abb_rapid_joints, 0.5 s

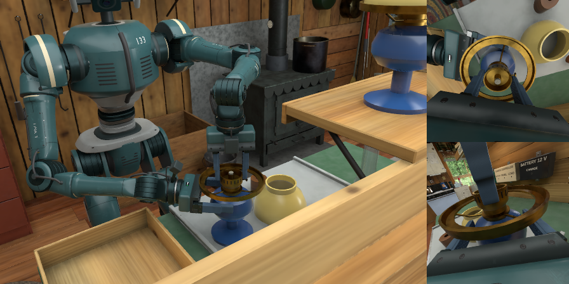R joints 27 15 -47 84 -101 11 -49, 559 60 129, 63 77 -9, 78 -63 0, 104. L joints 87 14 -88 64 -93 90 -163, 562 65 192, 0 -1 -100, 55 84 -1, 55. Torso joints 440. Base. Camera 1185 -395 642, -76 50 -42, 57 82 -4
T_ROB_R: MoveAbsJ [27.3,15.4,-47.4,83.6,-101.1,11.1,-49.5], vmax, fine, tool0;
T_ROB_R: g_MoveTo 103.7;
T_ROB_L: MoveAbsJ [86.9,13.9,-87.6,64.2,-93.1,89.8,-163.1], vmax, fine, tool0;
T_ROB_L: g_MoveTo 55.3;
Set_torso [440.2];
Set_base [0.0,0.0,0.0];

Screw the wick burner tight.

T_ROB_R: MoveAbsJ [27.1,15.5,-47.4,83.7,-101.3,11.1,-49.4], vmax, fine, tool0;
T_ROB_R: g_MoveTo 94.4;
T_ROB_L: MoveAbsJ [86.8,13.7,-87.6,63.8,-93.3,89.8,-157.3], vmax, fine, tool0;
T_ROB_L: g_MoveTo 68.3;
Set_base [-0.1,0.0,0.0];
